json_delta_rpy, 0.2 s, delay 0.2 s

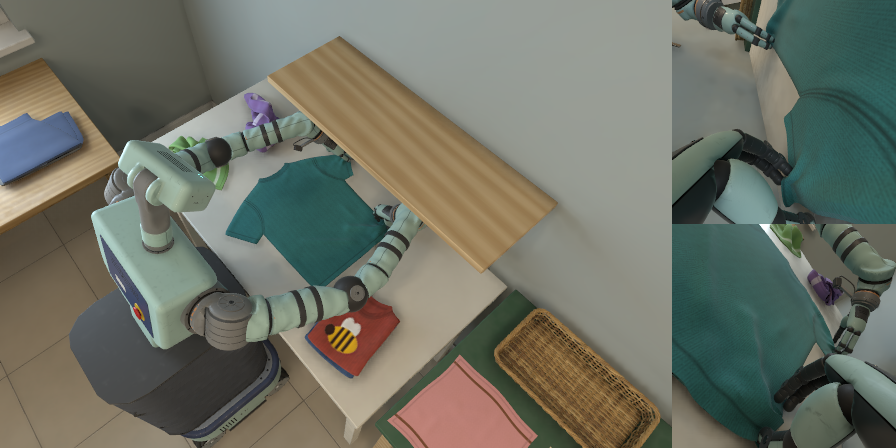R 679 -176 13, 14 2 -99, -1 100 2, 27, tips 13 22 103, 17 60 105, 3 62 104. L 757 115 14, 47 7 -88, -22 97 -5, 39, tips 13 -14 104, 18 -65 105, 4 -65 105. Base. Camera 66 -651 1276, 34 39 -86, 76 -65 0

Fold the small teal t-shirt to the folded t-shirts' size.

{"right": {"position": {"x": -0.2, "y": -2.2, "z": -1.0}, "grip": 0.02, "thumb": {"thumb_x": -1.8, "thumb_y": -10.9, "thumb_z": 5.7}, "index": {"index_x": 0.4, "index_y": 6.6, "index_z": 3.8}, "middle": {"middle_x": 0.0, "middle_y": 0.6, "middle_z": 1.8}}, "left": {"grip": 0.47}}
